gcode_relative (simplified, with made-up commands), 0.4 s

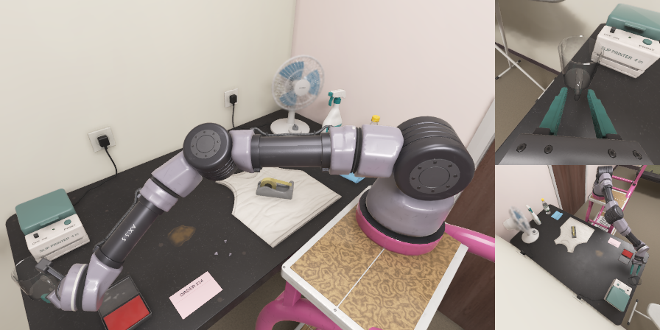R 778 553 44, 73 27 -63, 35 -94 0, 40. Camera 133 478 766, 58 -56 -59, -69 -72 1

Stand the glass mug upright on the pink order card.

G91 G1 X5.3 Y2.8 Z-8.4
